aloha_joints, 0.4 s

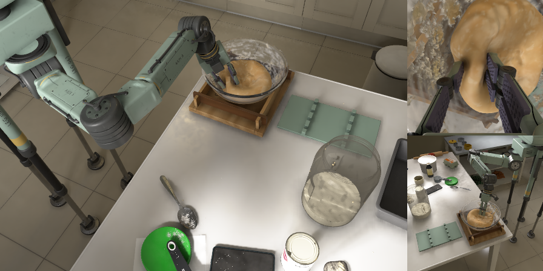R joints 14 102 -85 113 86 -75 140, 609 381 83, 24 30 -92, 58 72 38, 33. Torso joints 588. Base. Camera 1069 -302 912, -39 45 -81, 81 58 -6
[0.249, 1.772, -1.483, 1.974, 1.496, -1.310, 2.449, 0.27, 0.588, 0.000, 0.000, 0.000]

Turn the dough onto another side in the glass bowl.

[0.249, 1.768, -1.494, 1.981, 1.487, -1.311, 2.455, 0.15, 0.588, 0.000, 0.000, 0.000]
